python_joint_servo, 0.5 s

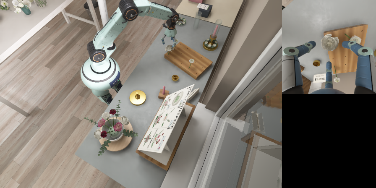R joints -51 37 81 -5 58 21, 363 448 188, -1 1 -100, 84 54 0, 79, tips 0 -48 147, 41 24 146, -41 24 146. Torso joints 303. Base. Camera 752 -583 1236, -30 40 -87, 87 49 -7
arm.servo_j([-0.882, 0.647, 1.418, -0.083, 1.014, 0.359])
arm.gripper.move(0.079)
arm.move_thumb(0.000, -0.048, 0.147)
arm.move_index(0.041, 0.024, 0.146)
arm.move_middle(-0.041, 0.024, 0.146)
torso.move(0.303)
base.move(0.000, 0.000, 0.000)

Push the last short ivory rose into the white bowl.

arm.servo_j([-0.879, 0.679, 1.439, -0.086, 0.960, 0.361])
arm.gripper.move(0.080)
arm.move_index(0.042, 0.024, 0.146)
arm.move_middle(-0.042, 0.024, 0.146)
